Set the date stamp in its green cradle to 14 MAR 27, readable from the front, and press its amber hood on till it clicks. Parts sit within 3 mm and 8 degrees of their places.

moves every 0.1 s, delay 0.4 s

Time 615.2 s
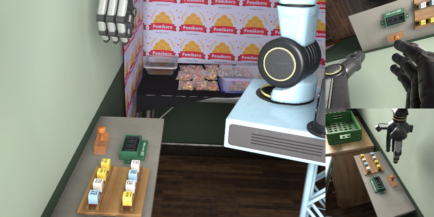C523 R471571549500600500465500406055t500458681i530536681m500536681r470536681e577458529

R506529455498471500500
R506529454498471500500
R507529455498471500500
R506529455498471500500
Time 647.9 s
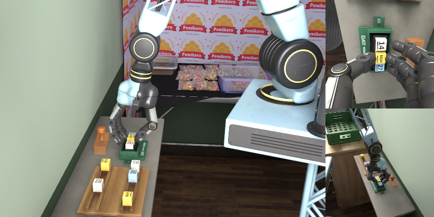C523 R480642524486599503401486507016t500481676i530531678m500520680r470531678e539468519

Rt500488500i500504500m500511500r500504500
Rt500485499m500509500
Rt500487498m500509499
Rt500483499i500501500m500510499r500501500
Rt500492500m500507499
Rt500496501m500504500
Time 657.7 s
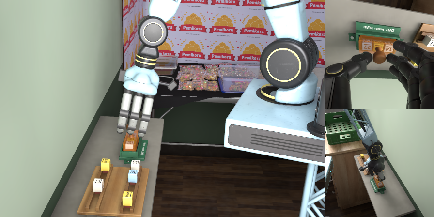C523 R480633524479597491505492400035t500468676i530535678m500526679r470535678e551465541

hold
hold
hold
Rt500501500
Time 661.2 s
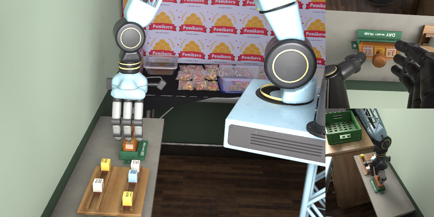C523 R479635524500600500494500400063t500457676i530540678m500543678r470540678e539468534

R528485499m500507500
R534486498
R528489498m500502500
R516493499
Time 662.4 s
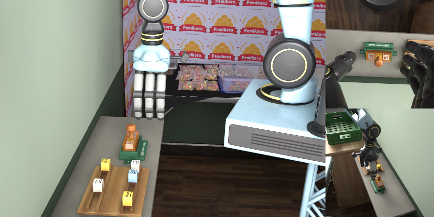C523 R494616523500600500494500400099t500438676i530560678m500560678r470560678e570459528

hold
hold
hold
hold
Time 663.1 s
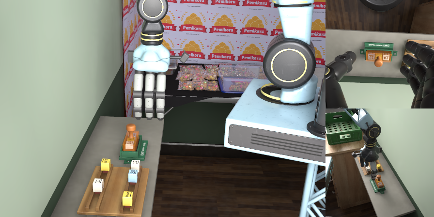C523 R494616523500600500494500400099t500438676i530560678m500560678r470560678e569459528

done
